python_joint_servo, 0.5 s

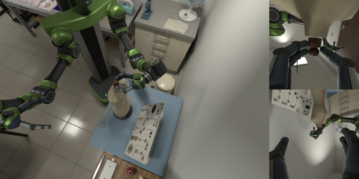R joints 51 85 70 77 -103 -139, 554 -486 1328, 23 85 -47, -97 22 -9, 126, tips 0 -73 146, 12 72 147, -12 71 147. L joints -13 76 65 73 -89 -136, 606 -132 1273, -62 -76 -21, 78 -63 -1, 27, tips 0 22 144, 12 -22 146, -12 -21 146. Torso joints 392. Base. Camera 928 -276 1921, -33 27 -91, 62 79 1
right.servo_j([0.898, 1.480, 1.215, 1.342, -1.801, -2.430])
right.gripper.move(0.126)
right.move_thumb(0.000, -0.073, 0.146)
right.move_index(0.012, 0.072, 0.147)
right.move_middle(-0.012, 0.071, 0.147)
left.servo_j([-0.223, 1.332, 1.127, 1.271, -1.545, -2.369])
left.gripper.move(0.027)
left.move_thumb(0.000, 0.022, 0.144)
left.move_index(0.012, -0.022, 0.146)
left.move_middle(-0.012, -0.021, 0.146)
torso.move(0.392)
base.move(0.000, 0.000, 0.000)

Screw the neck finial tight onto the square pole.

right.servo_j([0.899, 1.479, 1.213, 1.342, -1.800, -2.432])
right.move_index(0.012, 0.073, 0.147)
right.move_middle(-0.012, 0.072, 0.147)
left.servo_j([-0.368, 1.069, 1.948, 0.280, -1.612, -1.744])
left.gripper.move(0.030)
left.move_thumb(0.000, 0.024, 0.145)
left.move_index(0.012, -0.024, 0.146)
left.move_middle(-0.012, -0.024, 0.146)
